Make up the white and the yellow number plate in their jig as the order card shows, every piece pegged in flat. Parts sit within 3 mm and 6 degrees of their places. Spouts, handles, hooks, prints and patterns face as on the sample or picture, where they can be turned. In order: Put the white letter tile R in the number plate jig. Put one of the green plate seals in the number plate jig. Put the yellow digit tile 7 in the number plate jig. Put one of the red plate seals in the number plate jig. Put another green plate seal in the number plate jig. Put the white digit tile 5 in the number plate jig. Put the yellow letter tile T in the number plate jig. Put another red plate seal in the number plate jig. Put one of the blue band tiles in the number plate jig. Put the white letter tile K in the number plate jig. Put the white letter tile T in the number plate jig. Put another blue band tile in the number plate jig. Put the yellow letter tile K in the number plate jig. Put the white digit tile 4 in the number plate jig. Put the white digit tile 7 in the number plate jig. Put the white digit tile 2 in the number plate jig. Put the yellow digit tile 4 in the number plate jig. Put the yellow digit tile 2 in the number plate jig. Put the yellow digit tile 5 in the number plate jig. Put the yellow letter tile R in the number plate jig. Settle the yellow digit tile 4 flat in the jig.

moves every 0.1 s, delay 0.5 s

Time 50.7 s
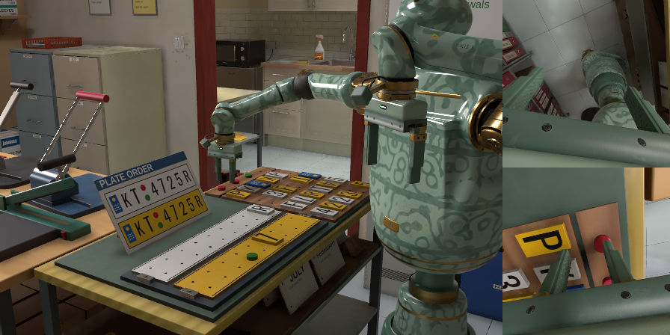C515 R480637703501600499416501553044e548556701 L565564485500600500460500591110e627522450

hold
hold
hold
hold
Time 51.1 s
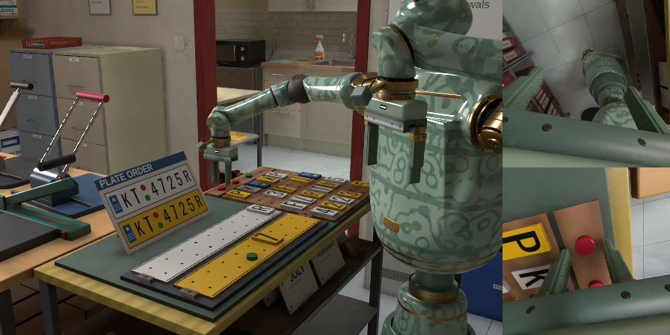C515 R477641707500600500415500553044e543558698 L565564485500600500460500591110e627522450

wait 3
R502503500
R503507501
R503509501
R501509500
R500507500
R500504500500501500460
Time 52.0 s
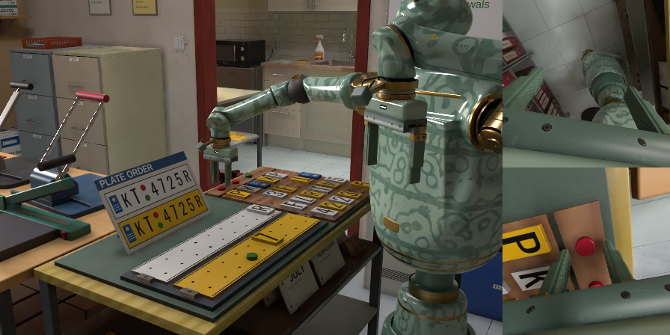C515 R477641706500600500415500553044e543558698 L565564485500600500460500591110e627522450

R500501500500501500460
R501500500500500500464
hold
hold
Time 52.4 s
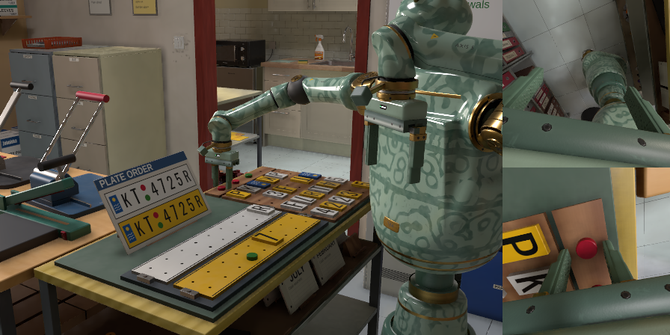C515 R478644707500600500415500553044e543559697 L565564485500600500460500591110e627522450

R500497500
R500493500
R501487500
R502484498
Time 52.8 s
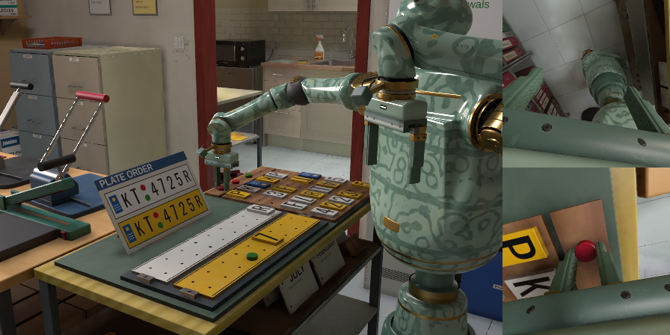C515 R478646707500600500416500554026e542560697 L565564485500600500460500591110e627522450

R507483492
R513483483
R522487470
R528491458
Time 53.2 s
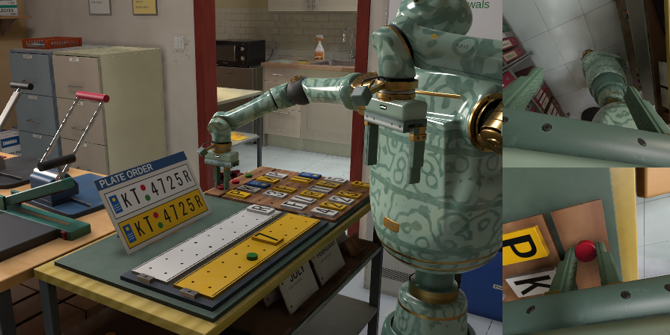C515 R478644707500600500416500554026e543559698 L565564485500600500460500591110e627522450

R530495449
R529498443
R525500440
R520501438
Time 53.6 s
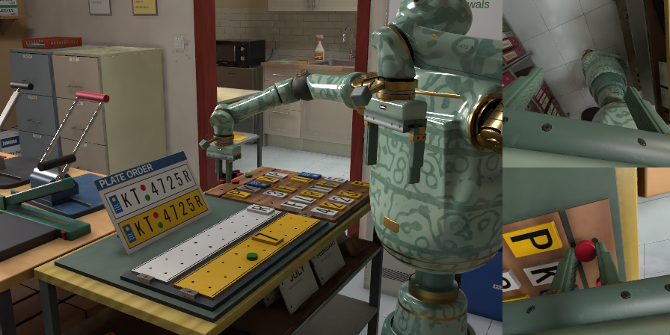C515 R480637703500600500416500554026e548556701 L565564485500600500460500591110e627522450

R514501437
R508500436500500499500
R500499436
R494499437e459513472
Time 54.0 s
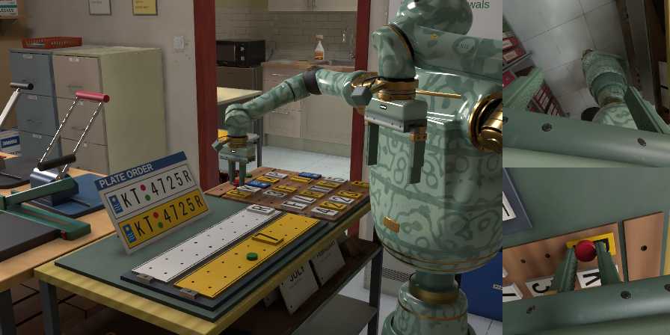C515 R492635682499600501416499554026e555552705 L565564485500600500460500591110e627522450

R487499438e457513465
R480499440e458513460
R476500441
R471499444
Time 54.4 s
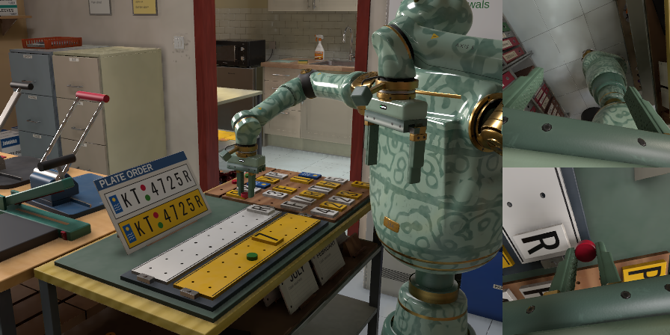C515 R499635654499600501416499554026e548555701 L565564485500600500460500591110e626522450

R466499446
R463500449
R463503454
R465506460
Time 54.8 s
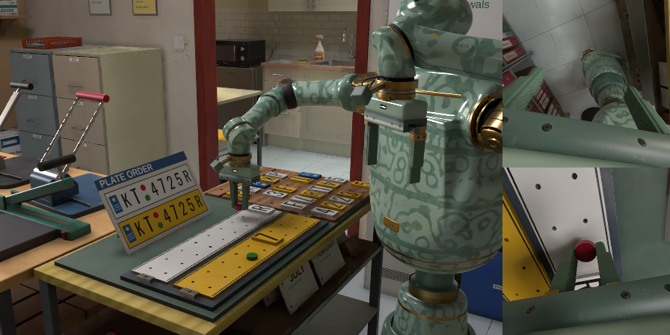C515 R493635627500600501416500554026e529562686 L565564485500600500460500591110e627522450

R473507472
R482507483
R491507493
R497505499
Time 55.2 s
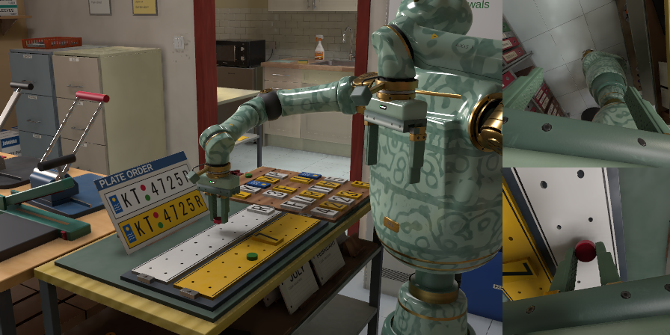C515 R481635605500600501416500554026e515566663 L565564485500600500460500591110e627522450

hold
hold
hold
hold
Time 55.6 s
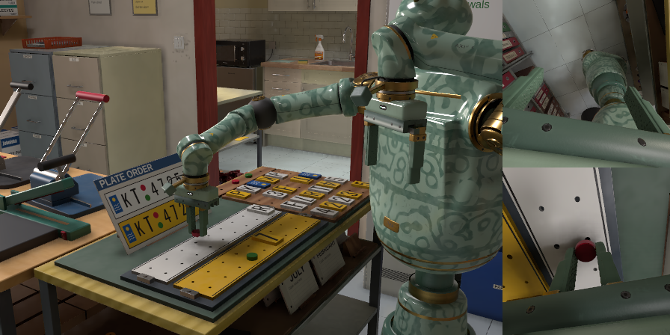C515 R467638589500600501416500554026e510568645 L565564485500600500460500591110e627522450

hold
R500500501
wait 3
R501500502
R502501502
R502502502
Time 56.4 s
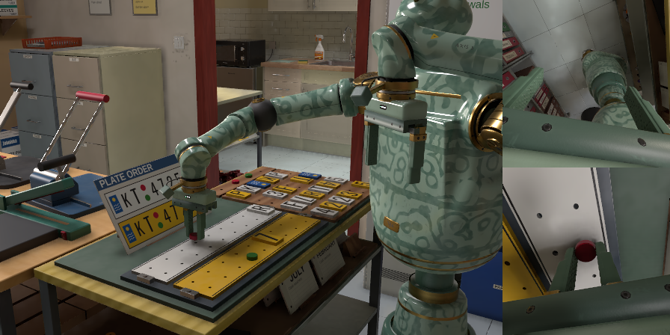C515 R466640589500600500416499554026e510569644 L565564485500600500460500591110e627522450

R501502501
R500502500
R500503500
R500504500
R500505500
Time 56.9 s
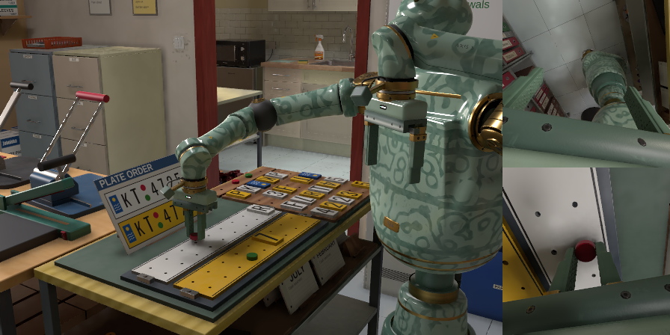C515 R467640589500600500416499554026e510569644 L565564485500600500460500591110e627522450

R500505500
R501506500
R501507501
R501508501
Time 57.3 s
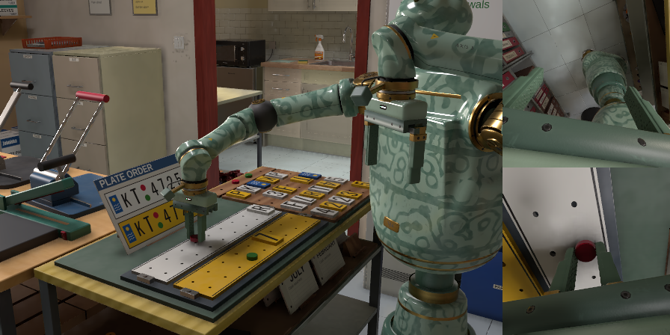C515 R467642590500600500416500554026e510570644 L565564485500600500460500591110e627522450

hold
hold
hold
R500504501
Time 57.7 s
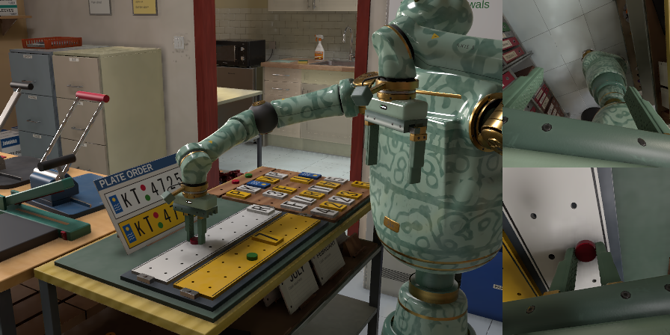C515 R467644589499600500416499554026e511571644 L565564485500600500460500591110e627522450

R501501501500500499511
R501500501
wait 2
R500500501
R500498500
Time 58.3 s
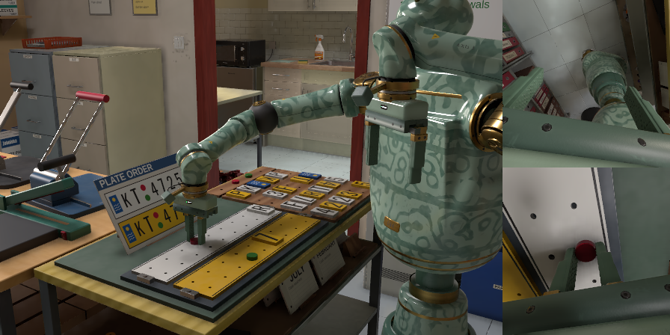C515 R467644589499600500416499554026e511571644 L565564485500600500460500591110e627522450

R500495500
R501490501
R502486503
R506485509
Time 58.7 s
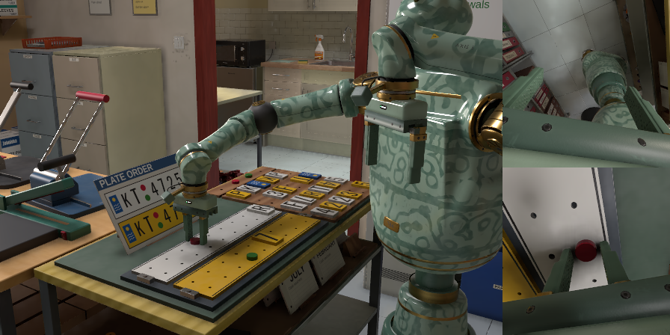C515 R467644590500600500416500554037e511571644 L565564485500600500460500591110e627522450

R511487518500500500507
R519490532
R525493544
R528496552
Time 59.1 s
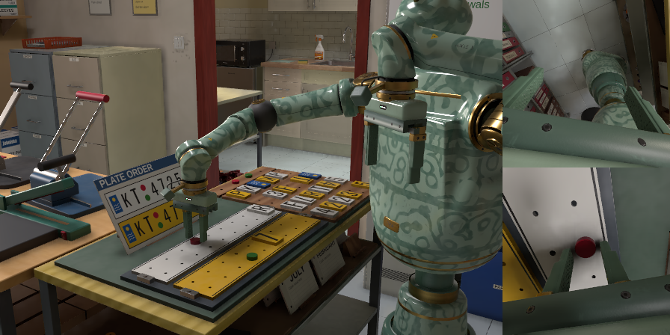C515 R467641590500600500416500554037e510570645 L565564485500600500460500591110e627522450

R529499556
R528501558
R526501559
R524500560
